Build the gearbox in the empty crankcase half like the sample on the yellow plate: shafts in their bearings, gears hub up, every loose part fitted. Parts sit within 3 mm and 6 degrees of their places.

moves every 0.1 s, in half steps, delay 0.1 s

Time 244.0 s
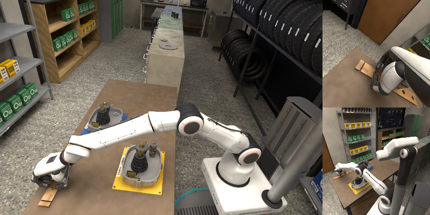C534 R404704382496600500400496505007t524546654i525586657m509562605r486557594l470556584e539612403

Ri500495500
Rt500502500i501495500
Rt500503500i501495500
Rt500503500i501495500
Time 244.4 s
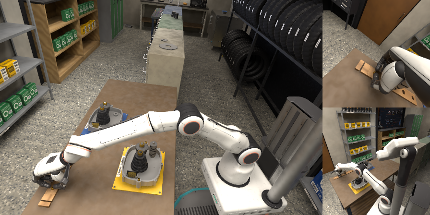C534 R404704382496600500400496505000t524551654i526580657m509562605r486557594l470556584e539612403

Rt500504500i500495500
Rt500504500i500495500
Rt500500499i500499499
Rt501503498i501496497m500500498r500500498l500500499
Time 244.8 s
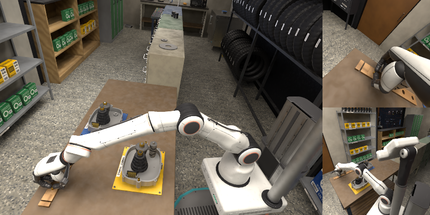C534 R404704382496600500400496505000t524553655i526577658m509562605r486557594l470556584e539612403

Rt501506496i501494495m500500495r500500496l500500496
Rt501507497i501493497r500500496l501500496
Rt501508497i501493497m500500495r500500496l501501496
Rm500500496r500500496l501501496
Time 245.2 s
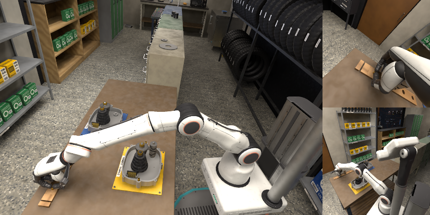C534 R404704382496600500400496505000t524553655i526576657m509562600r486557589l470556581e539612403

Rt501508496m500500496r500500496
Rm500500496r499501496l500501497
Rm500500496r499501496l500501497
R502490500m500500496r500501496l500501497
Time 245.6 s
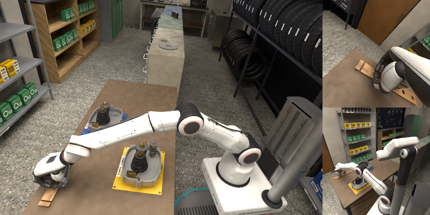C534 R404704382496600500400496505000t524553655i526576657m509562595r486557584l470558576e539612403

R502480500m500500496r500501497l500501497
R502466502
R502458502m500501497r499502498l500501498
R502450502
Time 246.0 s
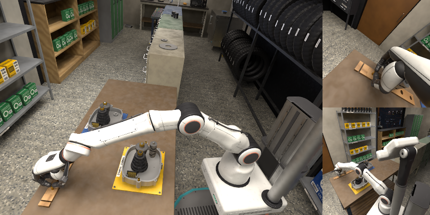C534 R404699382495600500400495505000t524553655i526576657m509562590r486558581l469559573e540610404

R502446502
R506438514500502500500m500501500r500502499
R508434528
R512434548500502500500
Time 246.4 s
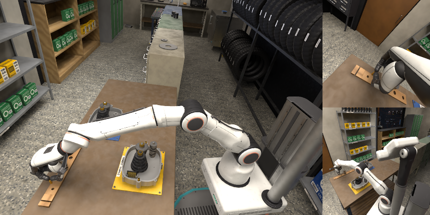C534 R405687384495600501400495506000t524553655i526576657m509564589r486560579l469559572e543605405

R514440564500504498500
R518444580500506498500
R523448590500506500500
R525450596500506500500
